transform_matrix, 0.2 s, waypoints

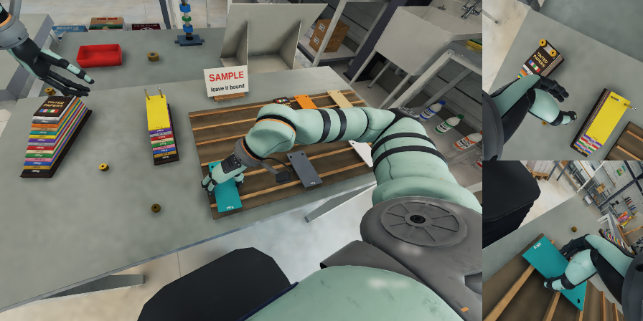R 338 -108 23, 0 0 -100, 12 99 0, 54, tips 15 4 104, 19 71 106, 3 70 106. L 659 118 148, -18 -70 -69, -33 -62 71, 30, tips 13 -18 104, 20 -60 106, 5 -61 105. Base. Head -26 46. Camera 174 -36 428, 46 -30 -84, -42 -90 9
right matrix: -0.992 0.123 0.001 0.338 0.123 0.992 0.000 -0.108 -0.001 0.001 -1.000 0.023; gripper: 0.054; thumb: 0.015 0.004 0.104; index: 0.019 0.071 0.106; middle: 0.003 0.070 0.106
left matrix: 0.927 -0.330 -0.180 0.659 -0.356 -0.617 -0.702 0.118 0.121 0.714 -0.689 0.148; gripper: 0.030; thumb: 0.013 -0.018 0.104; index: 0.020 -0.060 0.106; middle: 0.005 -0.061 0.105
base: 0.000 0.000 0.000
head: -0.449 0.801

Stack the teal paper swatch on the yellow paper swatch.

right matrix: -0.992 0.123 0.001 0.339 0.123 0.992 0.000 -0.107 -0.001 0.000 -1.000 0.029; gripper: 0.039; thumb: 0.015 0.014 0.104; index: 0.019 0.065 0.106; middle: 0.003 0.065 0.105
left thumb: 0.013 -0.017 0.105; index: 0.020 -0.061 0.106
